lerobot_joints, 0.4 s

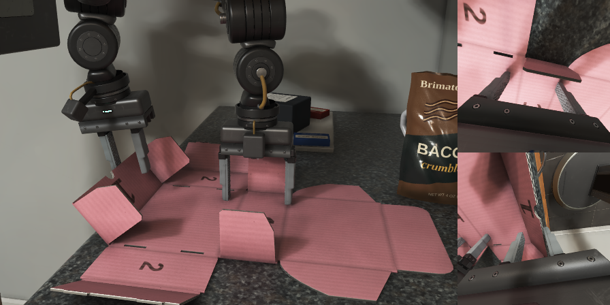R joints 96 -3 -114 119 -61 -17 109, 373 15 60, 13 16 -98, -98 -15 -15, 39. L joints 86 4 -110 68 -69 3 75, 576 73 16, 2 0 -100, 99 15 2, 93. Torso joints 843. Base. Camera 787 -646 333, -32 89 -31, 94 34 0
{"right_j1.pos": 95.7, "right_j2.pos": -2.9, "right_j3.pos": -114.3, "right_j4.pos": 119.1, "right_j5.pos": -61.0, "right_j6.pos": -17.4, "right_j7.pos": 108.9, "right_grip.pos": 36, "left_j1.pos": 86.2, "left_j2.pos": 3.8, "left_j3.pos": -109.9, "left_j4.pos": 68.4, "left_j5.pos": -69.3, "left_j6.pos": 2.9, "left_j7.pos": 74.7, "left_grip.pos": 84, "t1.pos": 843.4, "forward.pos": 0.0, "left.pos": 0.0, "turn_left.pos": 0.0}

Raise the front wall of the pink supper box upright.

{"right_j1.pos": 91.9, "right_j2.pos": 7.6, "right_j3.pos": -111.7, "right_j4.pos": 113.2, "right_j5.pos": -52.1, "right_j6.pos": -9.5, "right_j7.pos": 92.7, "right_grip.pos": 12, "left_j1.pos": 85.4, "left_j2.pos": 3.9, "left_j3.pos": -110.2, "left_j4.pos": 69.1, "left_j5.pos": -68.5, "left_j6.pos": 1.4, "left_j7.pos": 75.4, "left_grip.pos": 86, "t1.pos": 842.6, "forward.pos": 0.0, "left.pos": 0.0, "turn_left.pos": 0.0}
